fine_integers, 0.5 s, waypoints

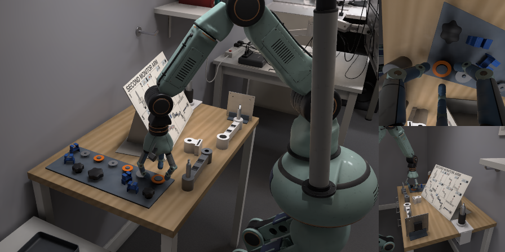R 361 268 826, 0 0 -100, 98 -18 0, 55, tips 0 -35 146, 30 18 146, -30 18 146. Base. Camera -131 1110 1529, 37 -80 -48, -90 -44 5
36091,26765,82610,24109,20111,-51,5457,0,-3508,14604,3049,1798,14639,-3039,1811,14616,0,0,0

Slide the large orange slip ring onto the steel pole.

36184,26566,80293,24056,20180,31,5457,0,-3517,14602,3056,1812,14635,-3046,1826,14612,-12,-3,-1
